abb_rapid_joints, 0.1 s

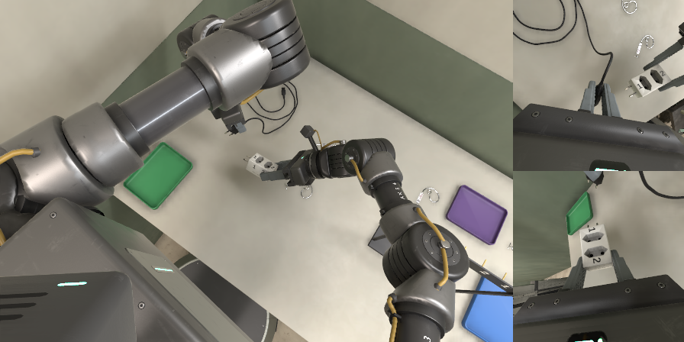R joints 64 -4 -97 51 -54 33 -116, 438 127 923, -47 63 -62, 83 7 -56, 45. L joints 94 -15 135 105 64 -14 149, 477 267 949, 10 -29 -95, -54 -82 20, 13. Torso joints 895. Base. Camera 190 1 1770, 25 17 -95, 66 -75 4
T_ROB_R: MoveAbsJ [63.8,-3.9,-96.7,50.7,-54.2,32.6,-116.1], vmax, fine, tool0;
T_ROB_R: g_MoveTo 44.5;
T_ROB_L: MoveAbsJ [93.6,-15.2,134.5,105.0,63.8,-13.5,149.3], vmax, fine, tool0;
T_ROB_L: g_MoveTo 13.0;
Set_torso [895.2];
Set_base [0.0,0.0,0.0];

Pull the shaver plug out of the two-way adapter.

T_ROB_R: MoveAbsJ [66.3,-3.7,-103.8,50.8,-57.2,39.7,-123.2], vmax, fine, tool0;
T_ROB_R: g_MoveTo 34.7;
T_ROB_L: MoveAbsJ [89.0,-15.5,133.9,96.6,62.4,-4.4,152.0], vmax, fine, tool0;
T_ROB_L: g_MoveTo 0.0;
Set_base [0.1,0.0,0.0];
